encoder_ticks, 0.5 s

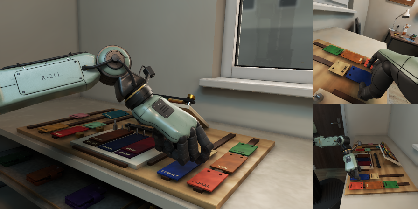R joints 48 -2 105 -24 -68 69, 385 -420 43, 35 -12 -93, -31 -95 0, 35, tips 21 19 135, 21 94 137, 8 52 89, -13 48 79. Torso joints 701. Camera -167 -533 277, 93 31 -20, 32 -95 3
2593,2026,3245,1777,1274,2838,35,21,19,135,21,94,137,8,52,89,-13,48,79,701

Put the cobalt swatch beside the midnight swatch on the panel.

2593,2022,3212,1771,1307,2854,35,21,19,135,21,94,137,8,52,89,-13,48,80,701
